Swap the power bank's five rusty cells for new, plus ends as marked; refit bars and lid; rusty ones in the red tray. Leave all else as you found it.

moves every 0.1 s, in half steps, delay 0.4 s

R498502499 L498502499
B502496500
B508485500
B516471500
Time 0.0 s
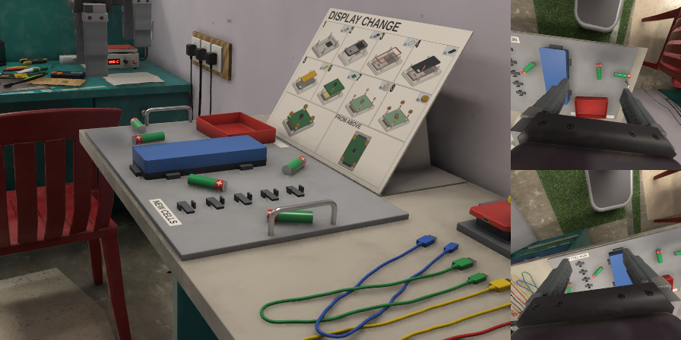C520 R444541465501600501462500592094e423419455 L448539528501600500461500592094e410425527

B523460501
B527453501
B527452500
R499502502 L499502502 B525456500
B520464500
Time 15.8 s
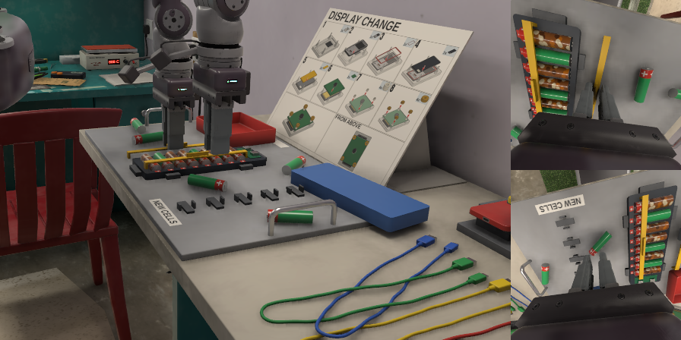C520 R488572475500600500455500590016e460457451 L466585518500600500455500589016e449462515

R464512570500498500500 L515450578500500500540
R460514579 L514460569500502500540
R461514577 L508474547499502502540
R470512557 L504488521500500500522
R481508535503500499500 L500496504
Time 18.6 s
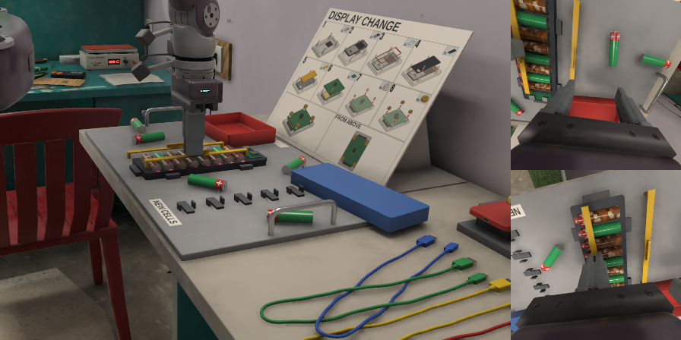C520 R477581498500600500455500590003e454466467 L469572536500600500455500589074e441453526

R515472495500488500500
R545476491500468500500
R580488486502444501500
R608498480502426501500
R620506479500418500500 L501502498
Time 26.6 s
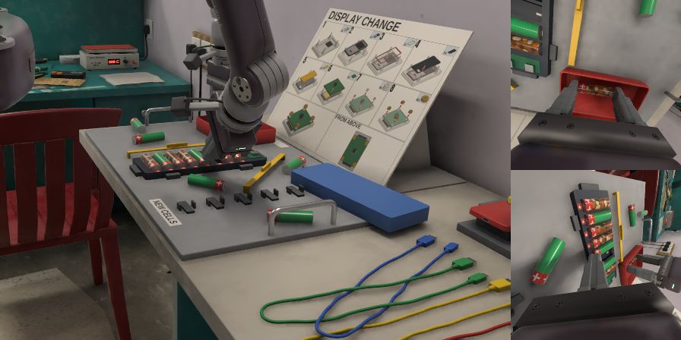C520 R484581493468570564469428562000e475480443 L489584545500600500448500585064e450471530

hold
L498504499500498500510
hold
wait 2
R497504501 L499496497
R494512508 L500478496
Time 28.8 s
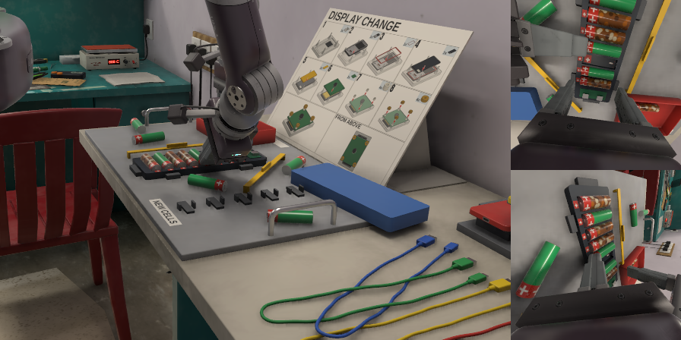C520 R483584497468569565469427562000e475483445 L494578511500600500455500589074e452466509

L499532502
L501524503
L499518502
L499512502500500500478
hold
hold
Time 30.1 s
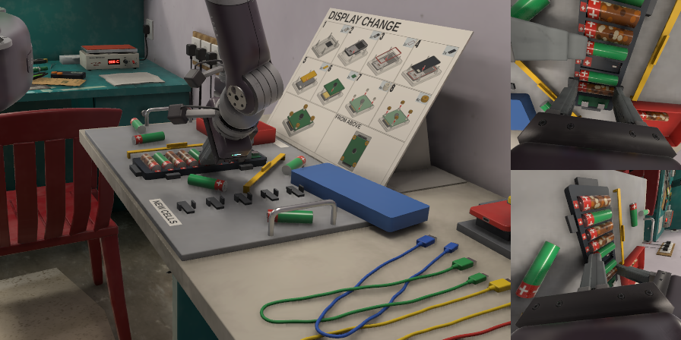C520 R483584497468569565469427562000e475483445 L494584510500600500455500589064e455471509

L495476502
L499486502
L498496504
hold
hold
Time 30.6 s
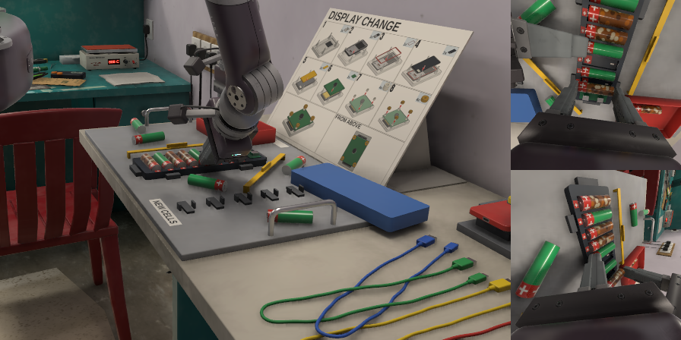C520 R483584497468569565469427562000e475483445 L494578510500600500455500589064e452466508

L499490513
L498480530
L495484568498498499500
L493498604498496499500
L492504627500496500500
L492508631502496501500
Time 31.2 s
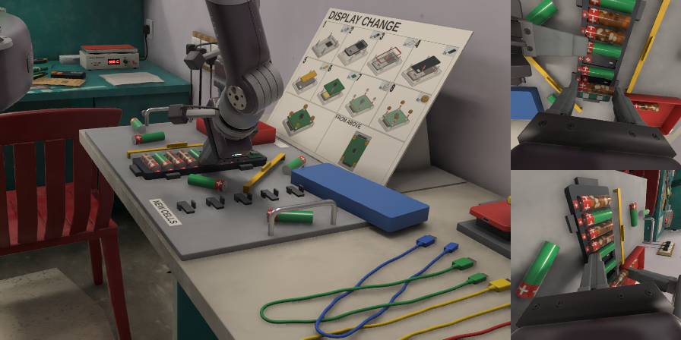C520 R483584497468569565469427562000e475483445 L494575512500600500455500589064e451464510

L492526605
L493546578501498498500
L496550540501498498500
L497540516
L498526504
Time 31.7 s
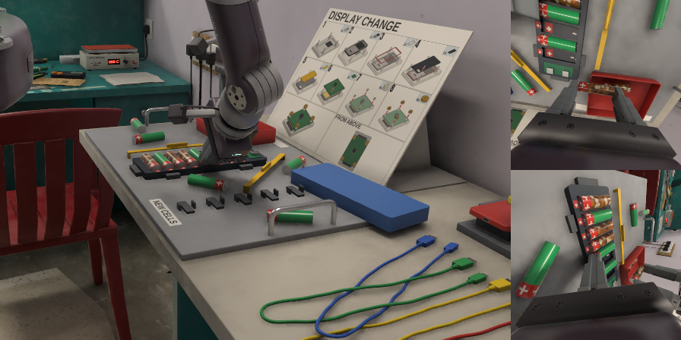C520 R483584497468569565469428562000e475483445 L493575540500600499452501588064e450468528

L499514502
hold
L499506502500500500500
hold
hold
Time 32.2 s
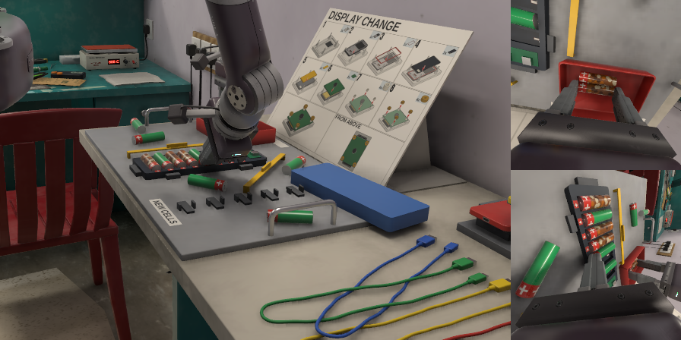C520 R483584497468569565469427562000e475483445 L493584547500600500451501587064e451475531

L499504502
L499504502498500499510
hold
hold
hold
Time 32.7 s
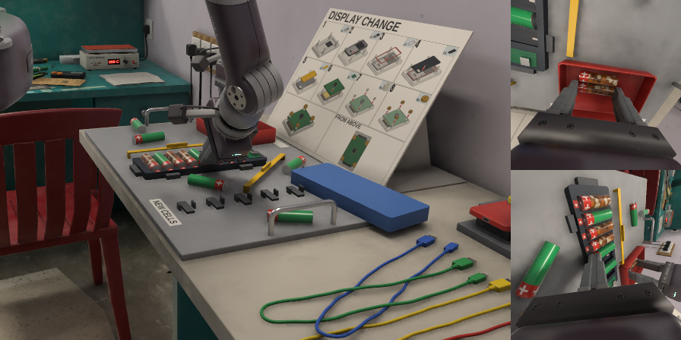C520 R483584497468569565469428562000e475483445 L493584547500600500451500587064e451475531

L497496501
L492476492
L483458478
L461466444500502500500
L441486412
L430498392
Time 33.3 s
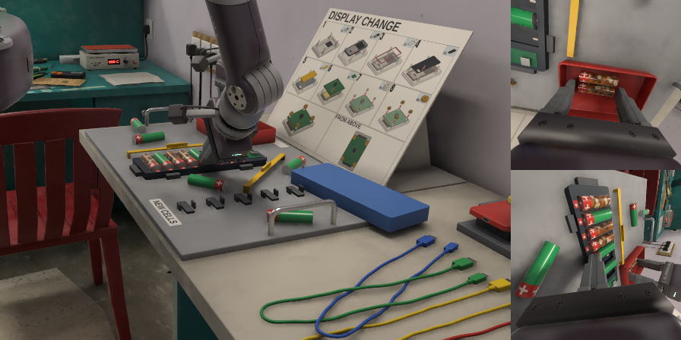C520 R483584497468569565469427562000e475483445 L493583546500600500451500587074e451473531

L426502388499504502500
L424502386
L426502388497504501500
L427504391
L432504398497502501500
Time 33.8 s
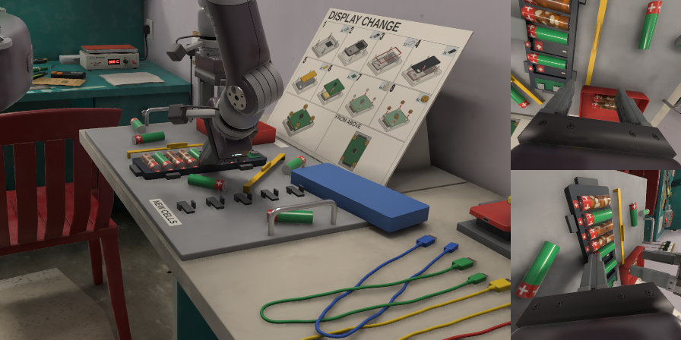C520 R483584497468569565469427562000e475483445 L480577526501600501452500588074e447459517

L450506427
L469510456
L484510480
hold
L497502501500502500500
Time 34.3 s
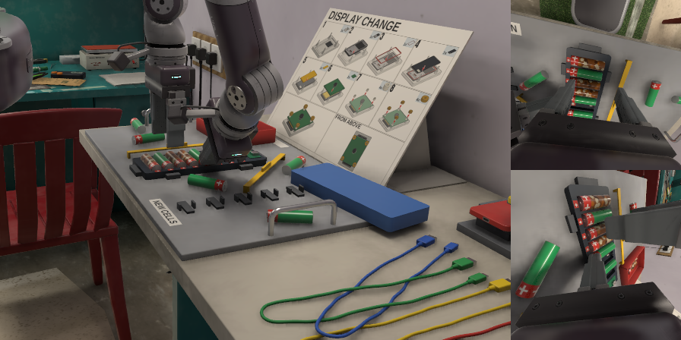C520 R483584497468569565469427562000e475483445 L463577497501600500455500589074e443454498

hold
hold
L499518502
L500530500499498502500
L500532500
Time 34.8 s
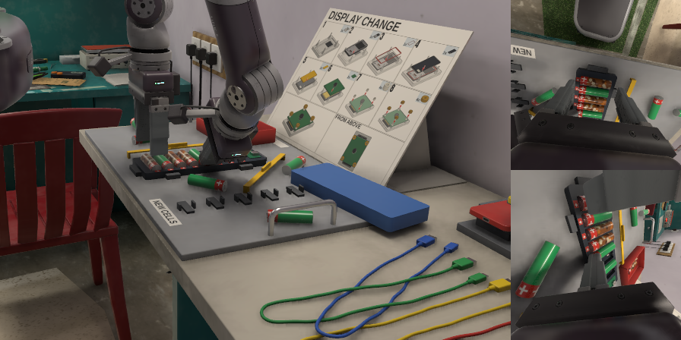C520 R483584497468569565469428562000e475483445 L460578493500600500456500590074e443454496

L497526501
L497518503
L498512504498500499478
hold
hold
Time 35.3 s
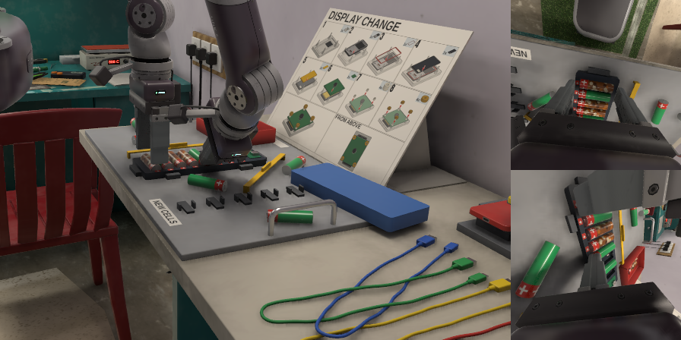C520 R483584497468569565469428562000e475483445 L460583493499600500455500589074e446459495

hold
L499502502
L499496502
L499488502
L499480502
L499474502
L499472502
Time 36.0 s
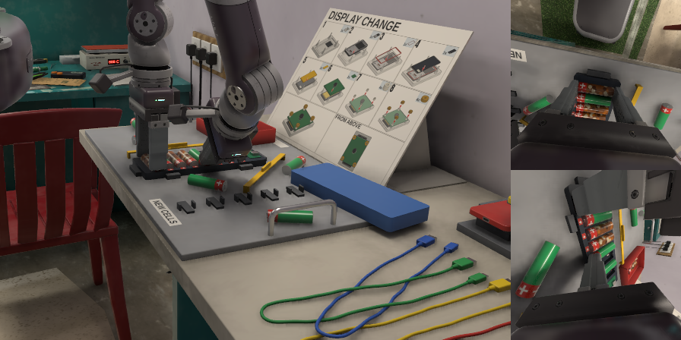C520 R483584497468569565469428562000e475483445 L460585493500600500455500589064e446460495

L497476503
L498486504
hold
hold
hold
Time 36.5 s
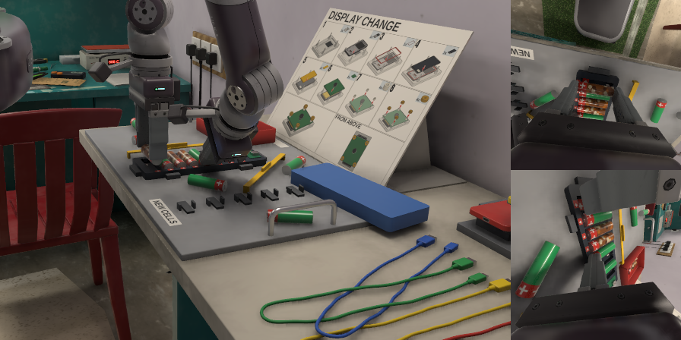C520 R483584497468569565469427562000e475483445 L460579493500600499455500589064e443455496

hold
hold
R496506500 L502490510
R506494492 L509480519
R528486495 L525482543500498500500
R551480502 L543492568
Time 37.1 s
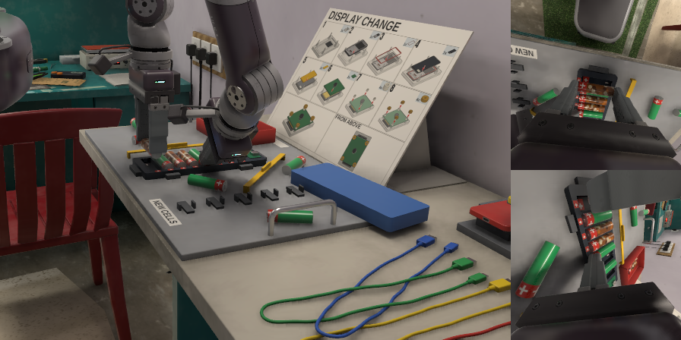C520 R483584497468569565469427562000e475483445 L460577493500600499455500589064e443454496

R552488511 L557500587
R539498515 L565504599503496499500
R519502510 L567504604
L567502604501496498500
L565502603
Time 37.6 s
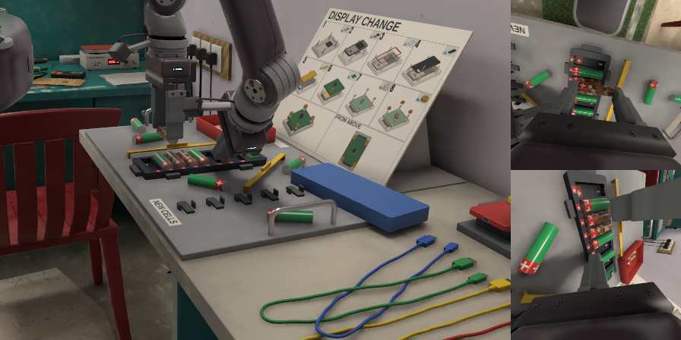C520 R492581497468569564469428562000e477483444 L469574506499600499454501589064e443453506

L565502603503496499500
L566504602
L560510595503498499500
L544530571
L528550547501498498500
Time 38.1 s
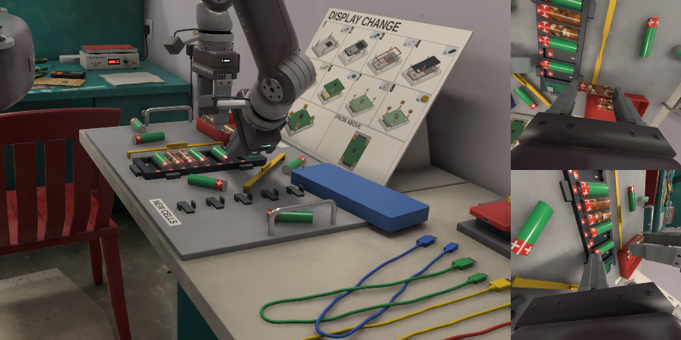C520 R494581498468569564469428562000e478484445 L487574534499600499451501587064e447462523

L513550521
L502536505
L499520497
L499512497
hold
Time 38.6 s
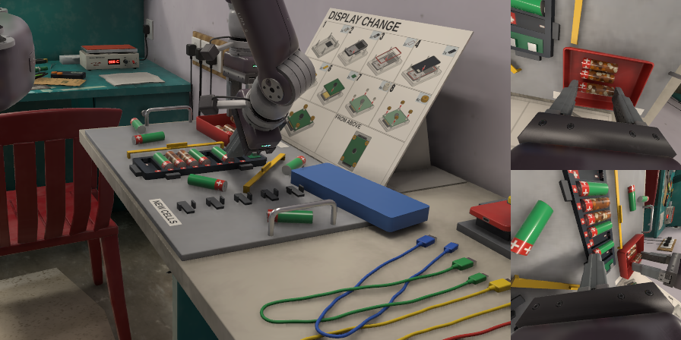C520 R494581498468570564469428562000e478484444 L497581550499600499450500586064e451476532

hold
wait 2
L498504499501500498510
hold
L498502499
L498500499500500500500
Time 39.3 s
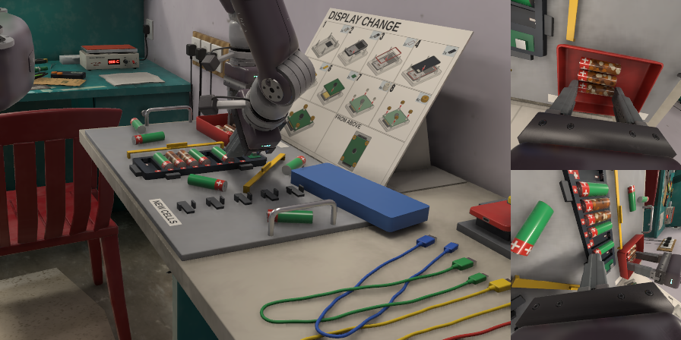C520 R494581498468569564469428562000e478484445 L497584550500600500450500586064e452478532

R496506505500498500500 L497486497
R492514514 L493460491
R490518518 L482452466
R489518515 L460466429500502500500
R493514510 L444486401500504500500
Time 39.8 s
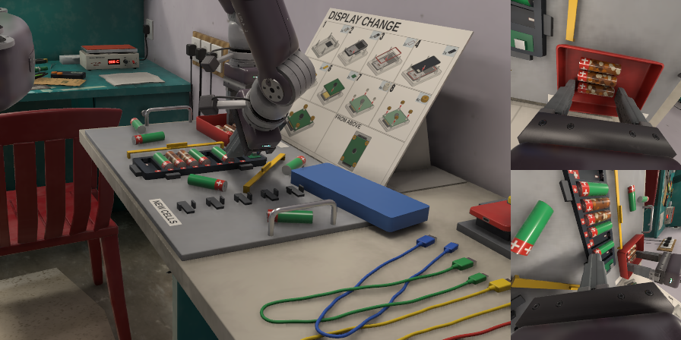C520 R494581498468569564469428562000e478484445 L497584550500600500450500586074e452477532

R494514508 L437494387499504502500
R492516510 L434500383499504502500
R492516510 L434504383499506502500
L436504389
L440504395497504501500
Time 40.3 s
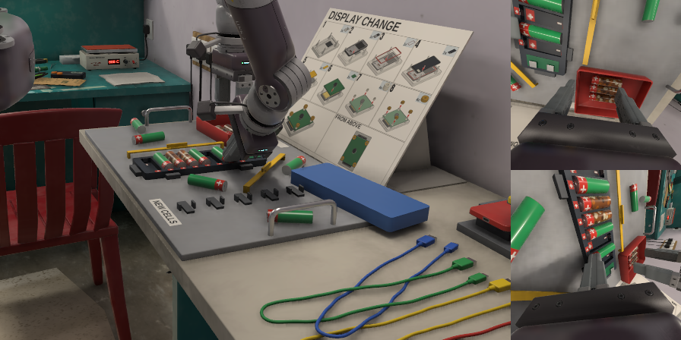C520 R493584502467569564469428562000e478487447 L489576534501600501451500587074e448463521

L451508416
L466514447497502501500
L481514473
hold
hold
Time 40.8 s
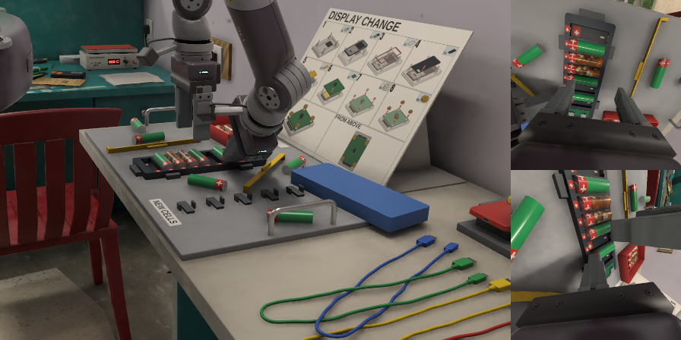C520 R493584502467569565469427561000e478487447 L473576504501600501455499589074e445456503

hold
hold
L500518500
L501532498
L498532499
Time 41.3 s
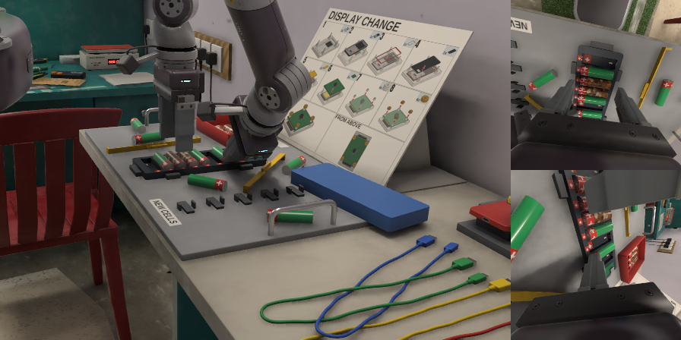C520 R493584502467569565469428562000e478487447 L469578498500600500455500589074e445457500

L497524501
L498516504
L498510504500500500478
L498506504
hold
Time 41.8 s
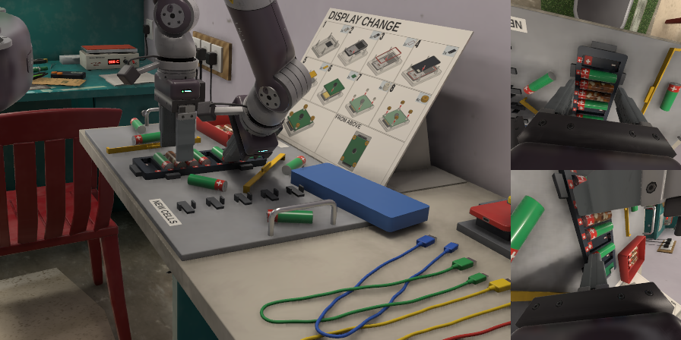C520 R493584502467569565469428562000e478487447 L470583498500600500455500589074e447461500

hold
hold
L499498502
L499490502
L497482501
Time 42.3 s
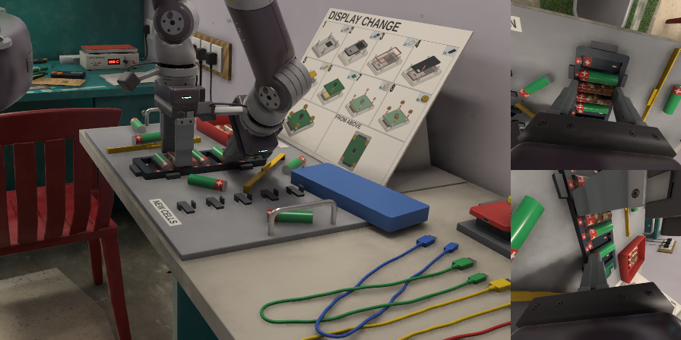C520 R493584502467569565469428562000e478487447 L470584498500600500455500589064e448462500

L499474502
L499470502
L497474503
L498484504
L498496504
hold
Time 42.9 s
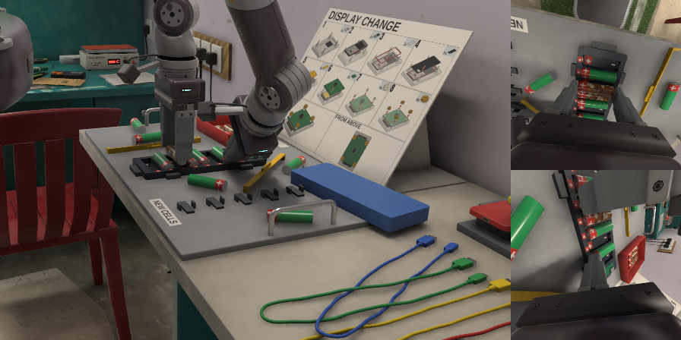C520 R493584502467569565469428562000e478487447 L470579498500600500455500589064e446458500

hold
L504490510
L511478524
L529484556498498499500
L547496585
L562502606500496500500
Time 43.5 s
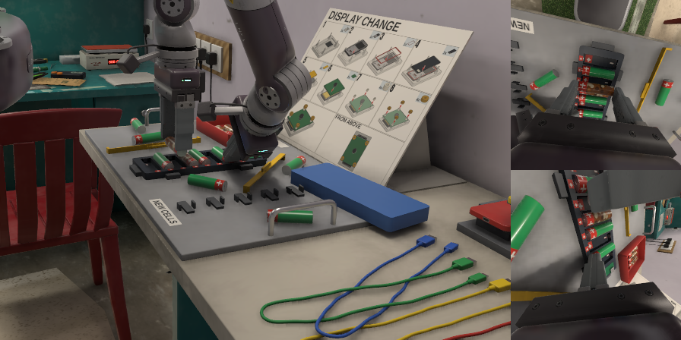C520 R493584502467569565469428562000e478487447 L470577498500600500455500589064e444456500

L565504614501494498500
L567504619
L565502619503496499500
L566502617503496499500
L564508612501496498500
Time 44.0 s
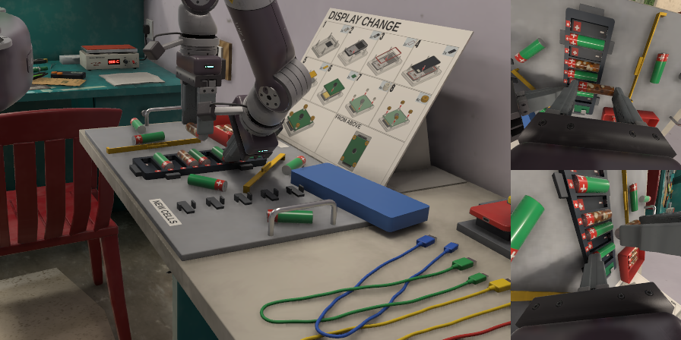C520 R493584502467569565469428562000e478487447 L481574517500600499453501588064e446459515

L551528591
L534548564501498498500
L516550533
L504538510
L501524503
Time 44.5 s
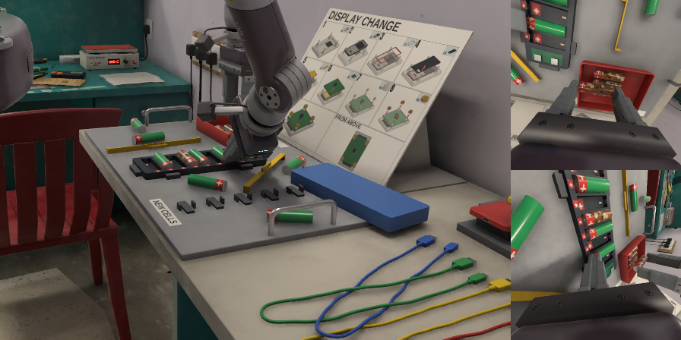C520 R493584502467569565469428562000e478487447 L498575546500600499450501587064e451474531

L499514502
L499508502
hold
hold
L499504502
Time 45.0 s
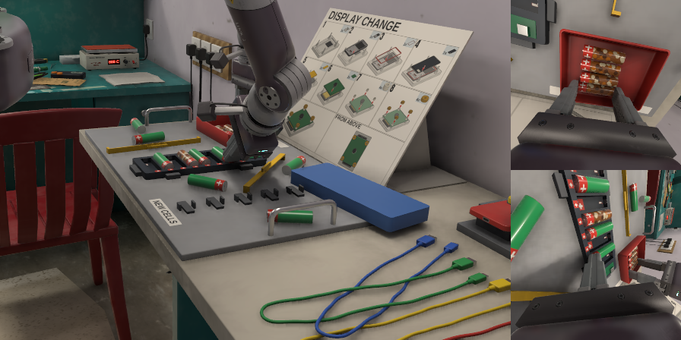C520 R493584502468569565469428562000e478487447 L501584552500600499449501586064e453482533

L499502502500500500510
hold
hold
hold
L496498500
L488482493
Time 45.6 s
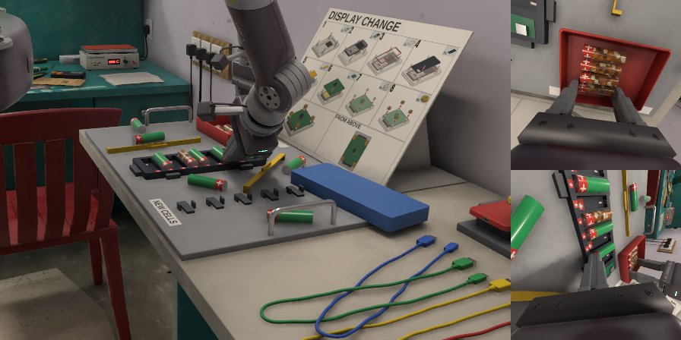C520 R493584502467569565469428562000e478487447 L501584552500600500450500586074e453482533

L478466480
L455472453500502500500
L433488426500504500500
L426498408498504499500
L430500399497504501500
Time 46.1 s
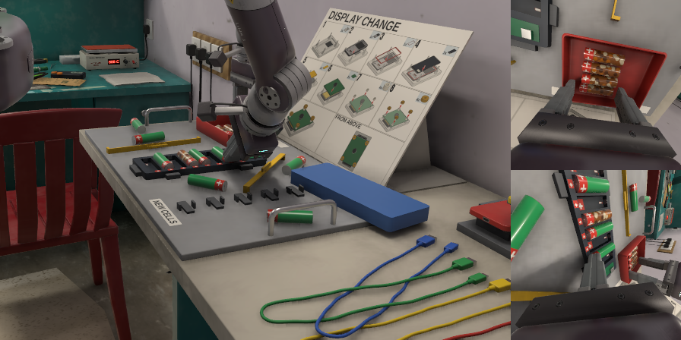C520 R493584502467569565469428562000e478487447 L499580549500600500449500586074e451477532

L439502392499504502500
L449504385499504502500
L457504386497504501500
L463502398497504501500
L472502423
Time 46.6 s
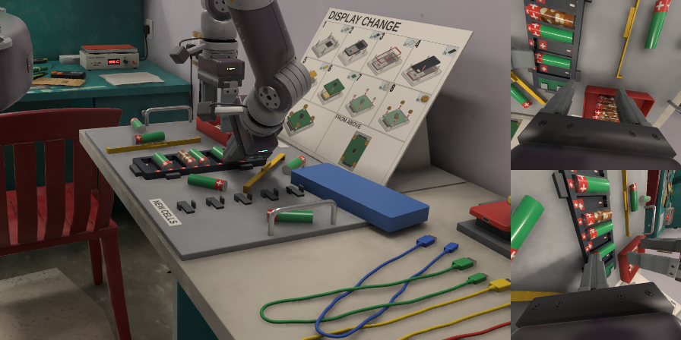C520 R493584502468569565469428562000e478487447 L483578525501600500453500588074e447462518

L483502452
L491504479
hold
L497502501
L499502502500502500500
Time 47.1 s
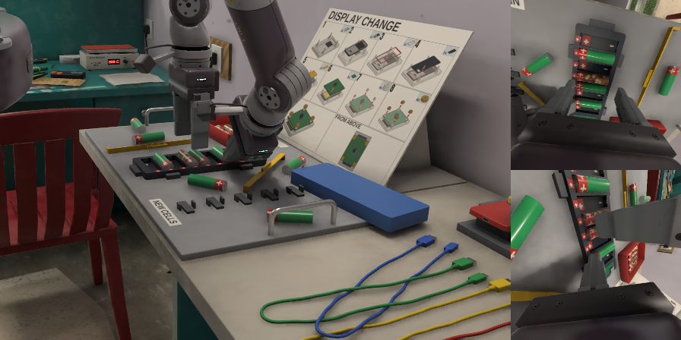C520 R493584502468569565469428562000e478487447 L475578501501600500455500589074e446459503

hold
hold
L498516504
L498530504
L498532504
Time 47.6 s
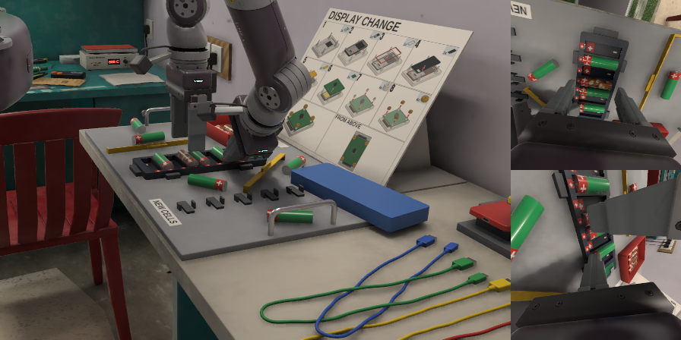C520 R493584502468569565469428562000e478487447 L475578500500600500455500590074e446459502

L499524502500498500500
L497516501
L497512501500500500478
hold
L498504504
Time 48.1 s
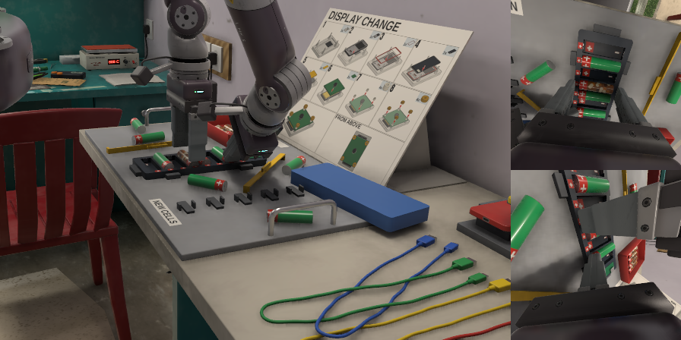C520 R493584502467569565469428562000e478487447 L475583500500600500455500589074e448463502

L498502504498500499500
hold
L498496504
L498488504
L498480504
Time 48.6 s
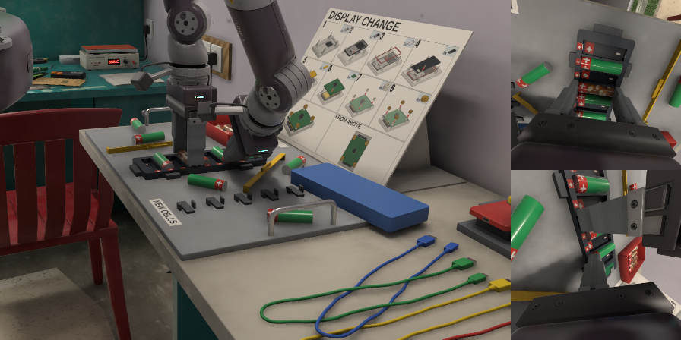C520 R493584502468569565469428562000e478487447 L474584500500600500455500589064e449464502

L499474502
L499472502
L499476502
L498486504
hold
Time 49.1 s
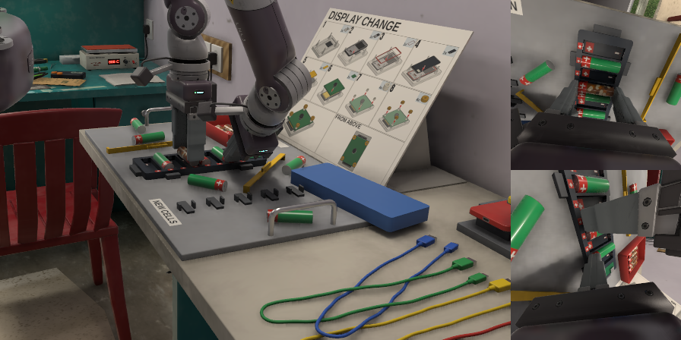C520 R493584502467569565469428562000e478487447 L475581500500600499455501589064e447461502

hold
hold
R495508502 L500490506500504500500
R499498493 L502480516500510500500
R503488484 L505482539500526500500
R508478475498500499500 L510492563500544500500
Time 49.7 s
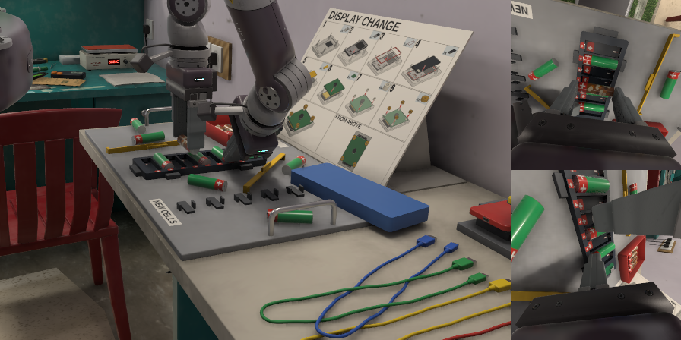C520 R493584502468569565469428562000e478487447 L475577500500600500455500589064e445458502

R511484463490504498500 L516500589500562500500
R512494451479508498528 L522502607500576500500
R514498430467512495500 L523504616501582498500
R521498409457518493500 L523502620501584498500
R524496393449522492500 L522502622503584499500
